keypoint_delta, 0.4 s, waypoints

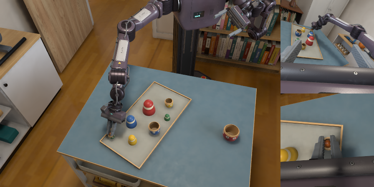R -231 1015 613, -27 80 -54, -89 0 45, 12. L 353 741 1034, -87 7 -49, -48 -41 78, 110. Base. Camera 1071, -6 76 64, 100 8 0

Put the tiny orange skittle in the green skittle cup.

R499501500515499494486499508 L500500499 B500500500
